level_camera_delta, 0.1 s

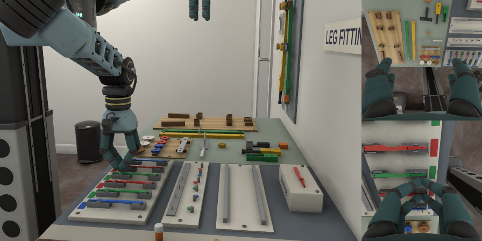R -149 286 797, 0 100 0, -99 0 14, 0, tips 19 -7 131, 19 6 131, -19 8 131, -19 -7 131. L 60 -75 1084, 0 100 0, -13 0 -99, 112, tips 19 66 131, 19 -66 131, -19 -66 131, -19 66 131. Base. Camera 316, 0 23 97, 100 1 0

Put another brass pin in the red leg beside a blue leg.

R499500500t500501500i500497499m500497499r500503499 L500500500500500500500 B500500500
